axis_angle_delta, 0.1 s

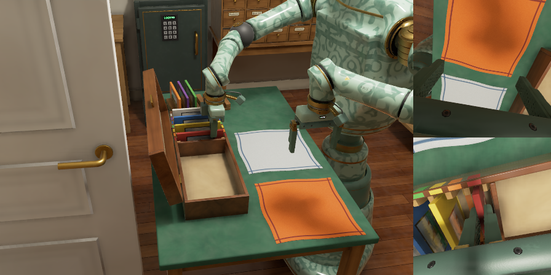R 537 -48 903, 3 -1 -100, 19 98 0, 8. L 368 274 1019, -1 -1 -100, 98 -18 -1, 110. Base. Camera 965 1039 1657, -29 -78 -55, -94 35 0

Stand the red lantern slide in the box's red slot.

right position: 0.1 -0.1 -0.1; gripper: 1.9
left position: 0.0 0.0 0.0
base: 0.0 0.0 0.0
